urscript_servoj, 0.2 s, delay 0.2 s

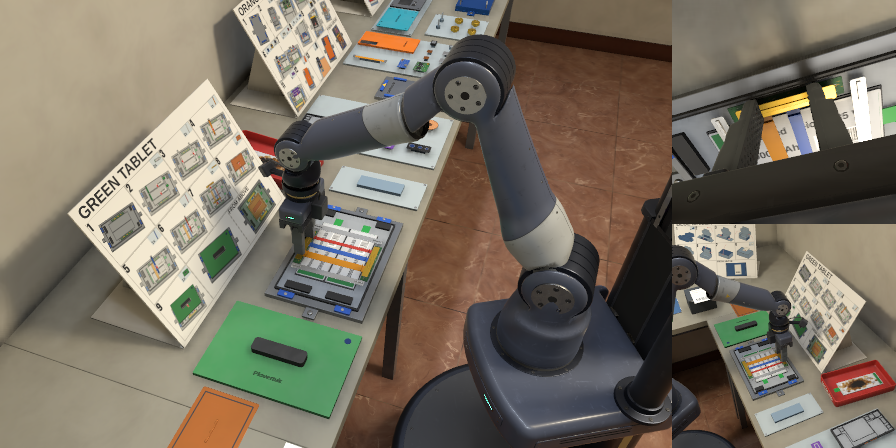R joints 34 35 84 0 60 -3, 444 -258 811, 0 0 -100, -51 -86 0, 39. Torso joints 359. Camera 541 625 1673, -13 -72 -68, -98 18 0
servoj([0.5902, 0.6192, 1.4725, -0.0030, 1.0530, -0.0502])
rq_move(165)
set_torso([0.359])

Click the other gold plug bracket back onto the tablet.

servoj([0.5907, 0.6172, 1.4714, -0.0028, 1.0558, -0.0456])
rq_move(130)
